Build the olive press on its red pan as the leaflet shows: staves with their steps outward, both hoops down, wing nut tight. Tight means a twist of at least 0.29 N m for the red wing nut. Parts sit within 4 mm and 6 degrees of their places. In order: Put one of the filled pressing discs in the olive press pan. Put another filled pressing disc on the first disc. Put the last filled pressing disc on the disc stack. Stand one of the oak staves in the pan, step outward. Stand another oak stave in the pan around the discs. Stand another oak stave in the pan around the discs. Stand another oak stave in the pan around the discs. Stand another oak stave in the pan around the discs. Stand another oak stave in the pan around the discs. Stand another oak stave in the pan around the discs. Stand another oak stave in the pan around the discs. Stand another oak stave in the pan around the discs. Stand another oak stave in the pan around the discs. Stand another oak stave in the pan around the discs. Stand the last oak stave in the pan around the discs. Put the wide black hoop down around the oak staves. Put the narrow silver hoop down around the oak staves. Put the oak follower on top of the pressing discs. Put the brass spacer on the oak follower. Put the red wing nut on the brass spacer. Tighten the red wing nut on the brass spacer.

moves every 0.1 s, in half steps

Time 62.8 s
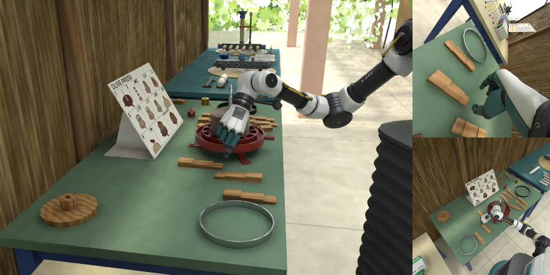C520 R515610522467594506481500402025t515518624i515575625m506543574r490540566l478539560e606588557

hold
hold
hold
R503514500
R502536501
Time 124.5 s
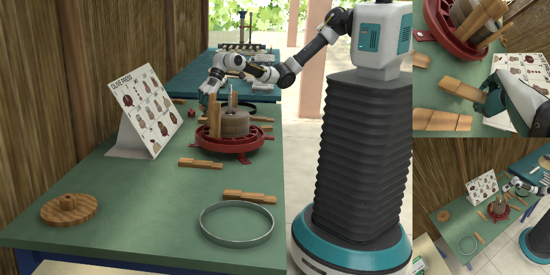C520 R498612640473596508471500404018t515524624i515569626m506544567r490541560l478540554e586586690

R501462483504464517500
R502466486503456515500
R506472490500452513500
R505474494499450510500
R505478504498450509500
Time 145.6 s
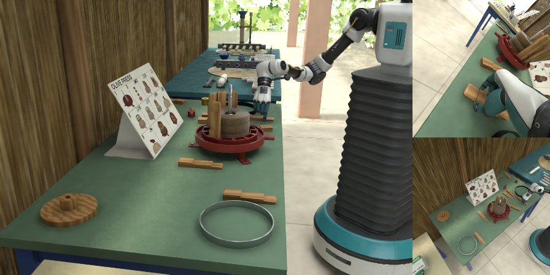C520 R563627664499600500481500402017t515524624i515569626m507544568r490541561l479540555e633591729

R487436503
R479428503500500497500
R468428504
R460432508
R450440510
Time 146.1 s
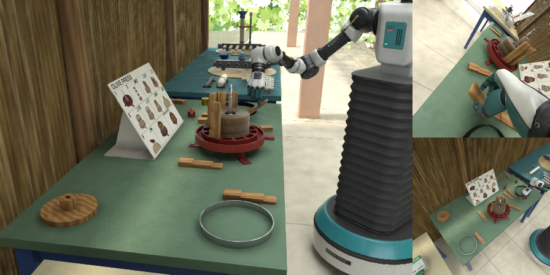C520 R555611665501600500481500402017t515524624i515569626m507544568r490541561l479540555e624584730

R443448512
R437460513
R434470513500500500500
R441478511500500497500
R454484508499500494500
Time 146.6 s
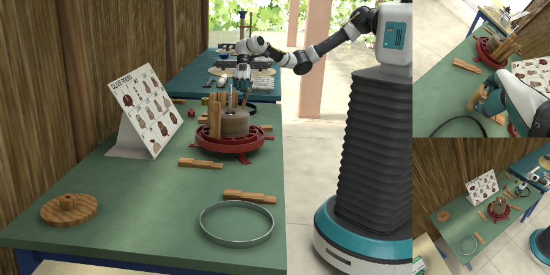C520 R539604669503600499481500402017t515524624i515569626m507544568r490541561l479540555e613577721

R472490505499500486500
R487494503495500478500
R497494500495500475500
R500494500497502479500
R501496498497500487500
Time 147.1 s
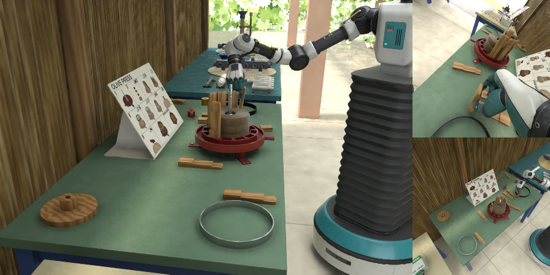C520 R537603669521598496480500402017t515524624i515569626m507544568r490541561l479540555e606569711

R503496500
hold
hold
hold
hold
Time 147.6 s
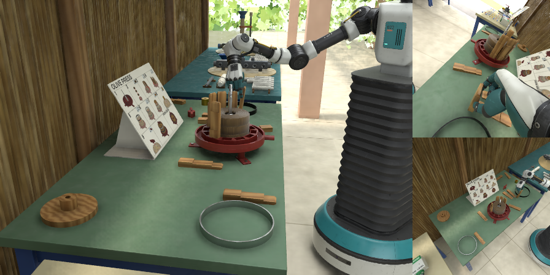C520 R537603669522598496481500402017t515524624i515569626m507544568r490541561l479540555e606568710

hold
hold
R504496501
hold
hold
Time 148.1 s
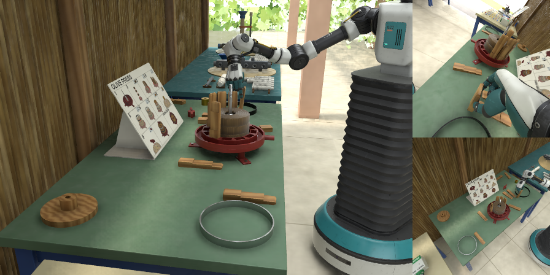C520 R537603669522598496481500402017t515524624i515569626m507544568r490541561l479540555e606568711

hold
R500496500498500490500t501509499i502491498m500500499r499501498l500500499
R499494502496500483500t501512498i502488497m500500497l500501498
R497494500494500482500i502487497r500501497
R500496500496500486500t501513497m500500497l500501498
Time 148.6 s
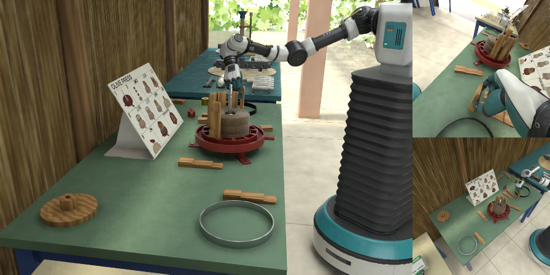C520 R536603669532595493481499402017t515524624i516568626m507544565r490542558l478541553e602563707

R503500500m500501498r500501498l500501498
R506506499500500497500t501510498i501491498
Rt500503499i500497499m500500501r499500500l500500501
Rt500499500i500501500r500499501
Rt500496500i500503500
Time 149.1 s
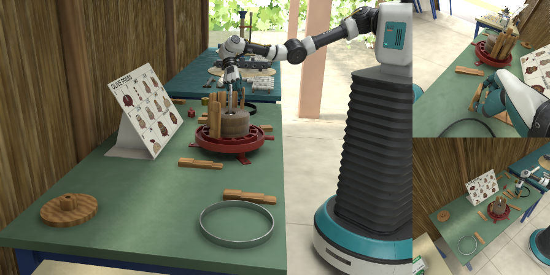C520 R536604669534594492481499402019t515523624i515570626m507544565r490542558l478542553e601561704

Rt500495500i500505500
Rt500494500i500506500m500499504r500500503l500500502
Rt500497500i500504500m500500506r500500504l501497503
Ri500501500m500500506l501498504
R506494499t500496500i500504500m499500505r500500503l500500503
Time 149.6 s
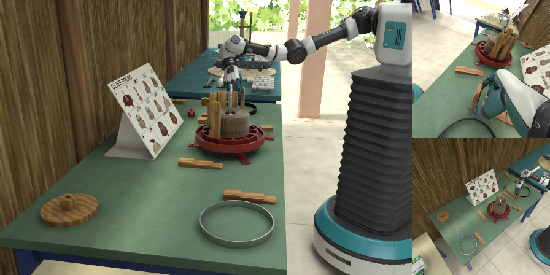C520 R536605669534594492481499402027t515518624i515576626m507544571r490542562l478539556e601561704

R508482499502500507500l500500503
R514470499504502511500m500500502r500500502
R517468498505510512500r500500502
R516478500505520509500l501500501
R510488501504536508500m500500501r500499501
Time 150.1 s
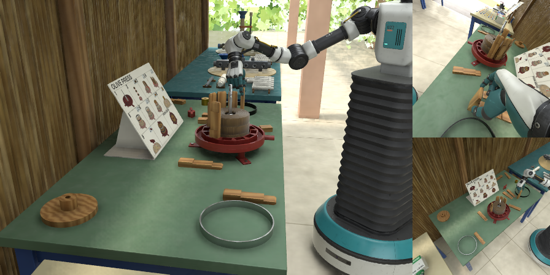C520 R538600669525596493471501404032t515514624i515579626m506543574r490541565l479539559e606568713

R507494501504548508500r500499501
R506496502504554508500
R506496499504554508500
R506496499505556509500
R507496498506558508500t501506500i500494500
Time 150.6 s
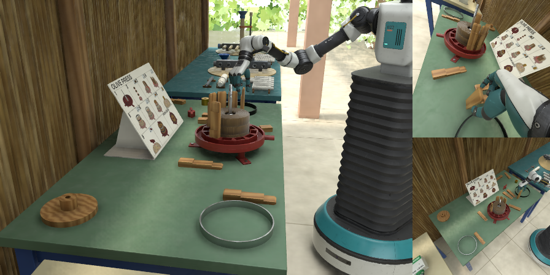C520 R538599669513598488430501428032t515514624i515579626m506543574r490541566l479539559e615577726

R507496498508560506500t501512500i500488500
R504496498509560508500t500512500i500488500
R504496498510560506500t500501500i500498500
R505496497510558503500t500505499i500493499m500500498r500500499l500500499
R505498497512558502500t500499500i500498500m500501500r500500501l500499500
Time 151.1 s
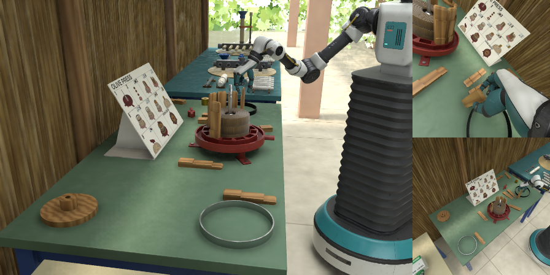C520 R539599669503600491404500473015t515525624i515567625m506543573r490541565l479539559e622587718

R504498498512558502500t500505499i500494499m500500499r500500499
R503498497512558502500t500503500i499500500m500500501r500500501l500500501
R503498497513554500500i500496499l500501500
R503496497510542498500i500501500
R504496498507528498500t500502499i501496499r500500499l500500499
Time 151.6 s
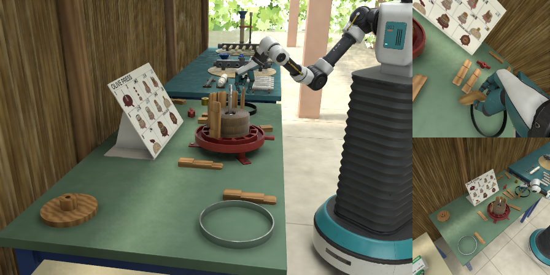C520 R539599669500600499401500516010t515528624i515564625m506543574r490540566l478540559e625591698

Rt500503500i500497500r500499500l500499500
R503498500503504500500i500498501
Rt500502501i500498501
Rt499503500i500496500l501500500
Rt499504500i500494500r500501500
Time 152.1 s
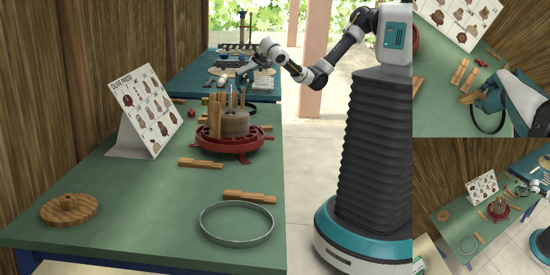C520 R539599669500600500402500520004t515532624i516559625m506543574r490540566l479539560e625591695

Rt500504500i501495500
Rt500504500i501495500
Rt500501500i500497499
Rt501505498i501493497m500500499r500500499l500501499
Rt501510497i502490496m500500497r500500497l500500497
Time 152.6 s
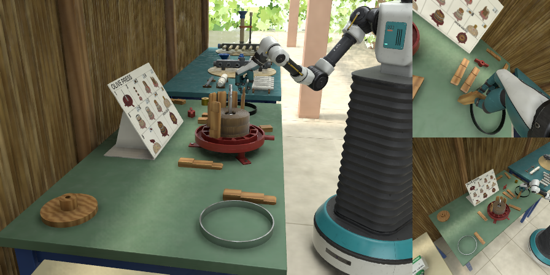C520 R539599669500600500402500520000t515534624i516555625m506544574r490540566l479539559e625591695

Rt501512496i502489496
Rm500500497r500500497l501500497
Rm500500497r500500497
Rm500500497r500500497l501501498
Rm500500497r500500497l500500498
hold
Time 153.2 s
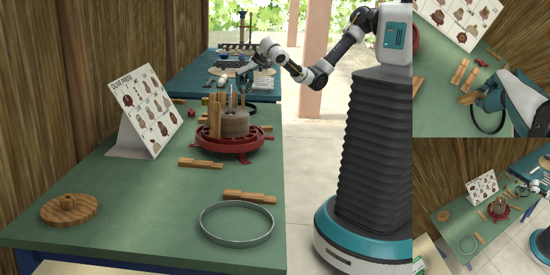C520 R539599669500600500402500520000t515535624i516555625m507544568r490540560l479539554e625591695

Rm500500497r500501497l500500498
R503490500
R503478500t502510497m500500497l500501498
R503458500m500500497r499501498
R500440500
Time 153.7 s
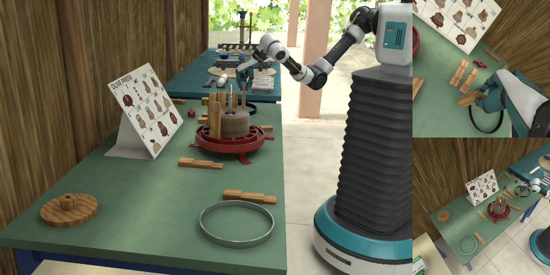C520 R539594669500600500402500520000t515535624i516555625m507544564r490542557l479540552e624590695

R491434505500502500500m500501498l500501499
R474442515500506500500
R454450527500512500500r500502499
R437450538500518500500
R424448544500520500500
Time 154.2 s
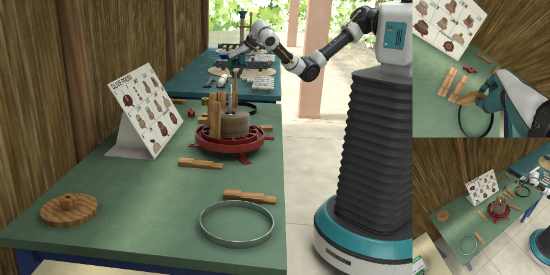C520 R528581675501600500404501529000t515535624i516555625m507545562r490543556l478541551e614580693

R420448545502520501500
R426450542502518501500
R438458537500516503500
R456468528500512503500
R473478517500508503500
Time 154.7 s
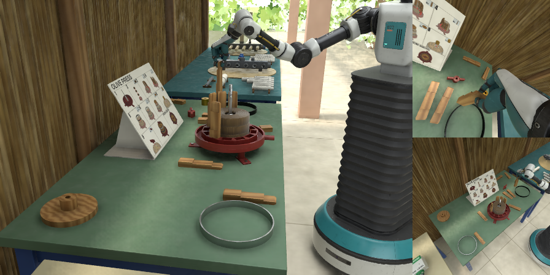C520 R511572684501600500409501542000t515535624i516555625m507545562r490543556l478541551e603563690

R487486510
R497492503502502501500
R502494501
hold
hold
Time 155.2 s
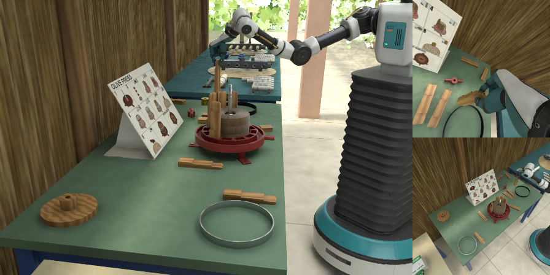C520 R510571685501600501410500543000t515535624i516555625m507545562r490543556l478541551e602560690

hold
B504502502
B511504506
B518507510
B525510514
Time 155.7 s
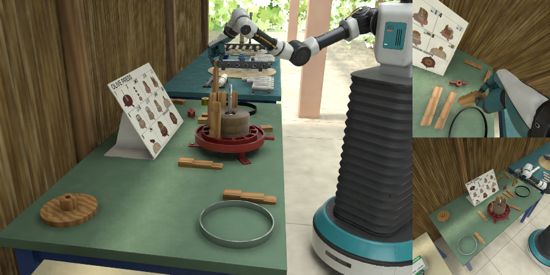C520 R507571676500600500409500541000t515535624i516555625m507545562r490543556l478541551e599560684

B531513517
B537515520
B541517522
B544518524
B545519525
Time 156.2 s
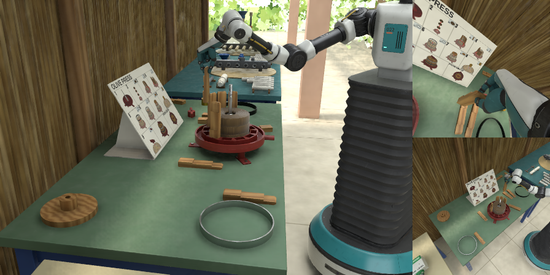C520 R496571639500600501406500533000t515535624i516555625m507545562r490543556l478541551e589560656

B545519524
B543518523
B541517522
B537515521
B532513518
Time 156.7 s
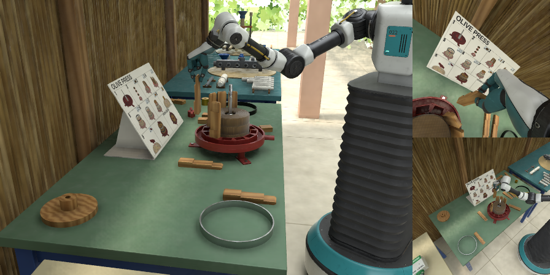C520 R488571600500600501403500525000t515535624i516555625m507545562r490543556l478541551e579560624

B526511515
B519508510
B512504506
hold
Rt503511496l500501500
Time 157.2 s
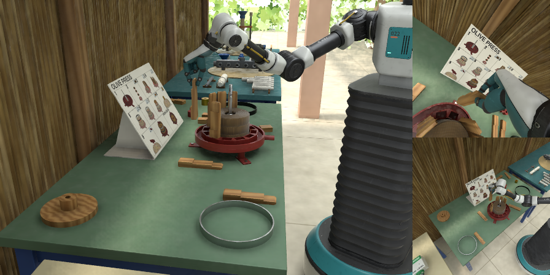C520 R486571587500600501403500523000t515535624i516555625m507545562r490543556l478541551e576560612

hold
hold
hold
hold
hold
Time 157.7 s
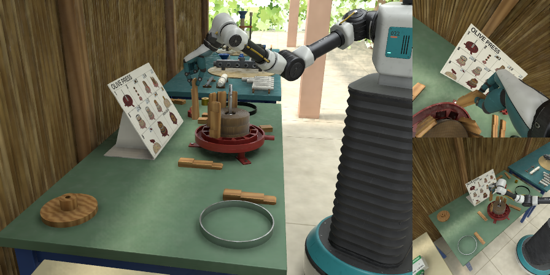C520 R487571587500600501403500523000t516535624i516555625m507545562r490544556l478542551e576560611

hold
hold
Rt501510497
hold
hold
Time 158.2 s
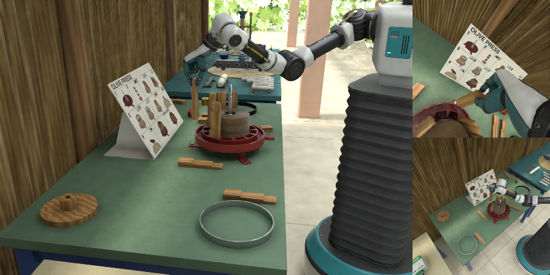C520 R487571588500600501403500523000t516535624i516555625m507545562r490544556l478542551e576560611

hold
hold
R510496503501492506500
R516500506502486510500
R526512506502488510500
R534522500501494506500
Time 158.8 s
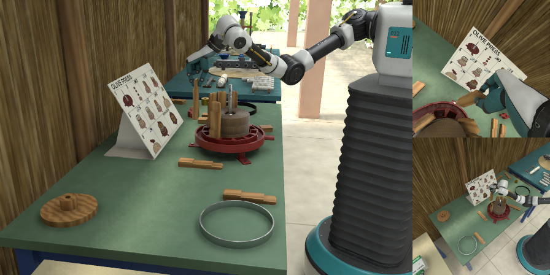C520 R489572588495600502401495516000t516535624i516555625m507545562r490544556l478542551e577566615

R539528496
R538526495
R532520496
R527510496
R520502498
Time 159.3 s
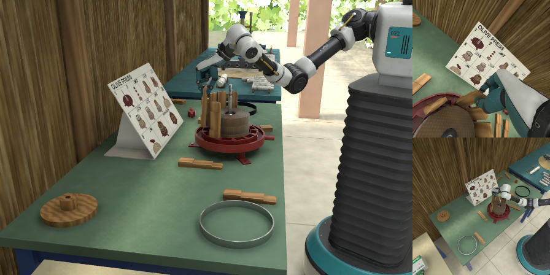C520 R497579587494600502401494516000t516535624i516555625m507545562r490544556l478542551e582575619

R511498499
R506498499
hold
hold
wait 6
R506498499
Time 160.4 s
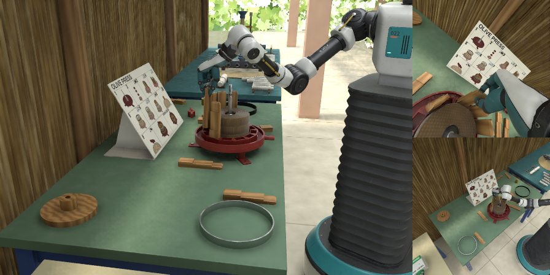C520 R498579587495600502401494516000t516535624i516555625m507545562r490544556l478542551e582575619

R508502499
R507506498500500503500
R504506498
R504506498
R504506501
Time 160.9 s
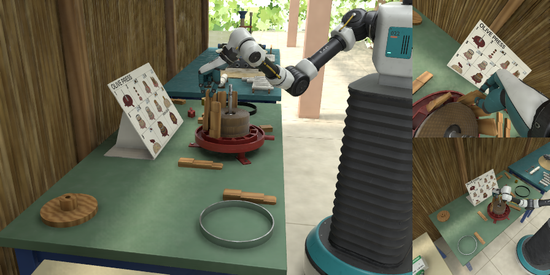C520 R498582587493600502401493516000t516535624i516555625m507545562r490544556l478542551e584577619

R504508501
R503508500t500510497
R503506500
R503506500
R503506500
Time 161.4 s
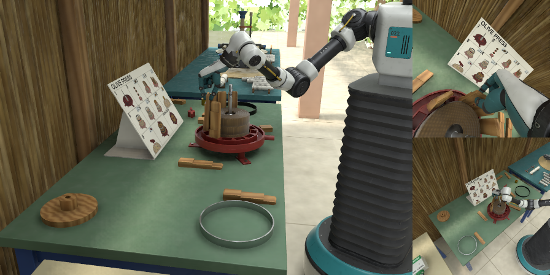C520 R498585587493600502401493516000t515535624i516555625m507545562r490544556l478542551e584578620

R503508500
R503506500
R504506501
R504504501
R502500501
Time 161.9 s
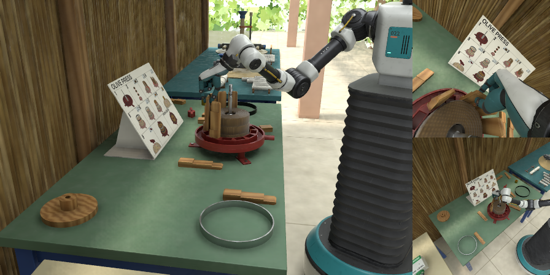C520 R499587587493600502401493516000t515535624i516555625m507545562r490544556l478542551e585579621

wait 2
R503496500
Rt501506498i501494498
Rt500501500i500499500
Rt500498500i500502500
Rt500496500i500504500
Rt500494500i499508499m500500502r500499502l500499501
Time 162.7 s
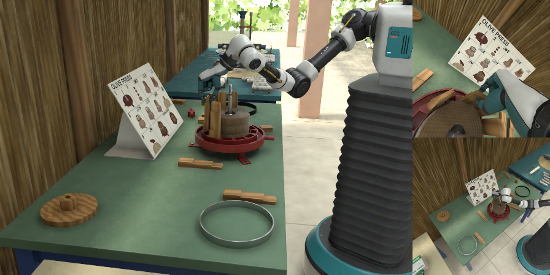C520 R498587587493600502401493516004t515532624i516558626m507545562r490543556l478542551e585579621

Rm500499505r500498504l500499503
Rt500498500m500499508r500496505l501498503
Rm500500505r500498506l501498506
R504488501m500500502r500500504l500499504
R504470501m500500502r500501503l500500503
